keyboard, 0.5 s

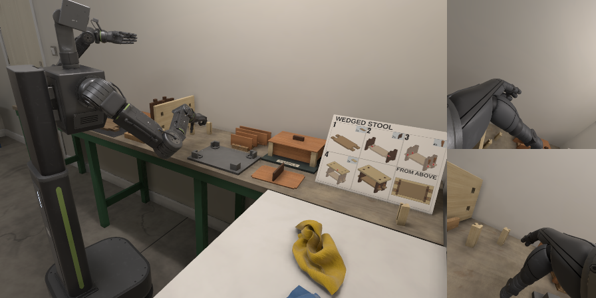R -138 514 1544, 3 90 44, 67 -34 66, 81, tips 13 -11 103, 20 89 104, 5 90 105, -8 34 56, -18 33 50. L -493 54 1640, 91 9 -41, -41 -1 -91, 81, tips 13 10 103, 18 -89 104, 3 -89 105, -11 -90 102, -24 -88 86. Base. Camera 617, 0 39 92, 100 0 0

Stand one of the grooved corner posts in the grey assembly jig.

B 64 2 -2.0
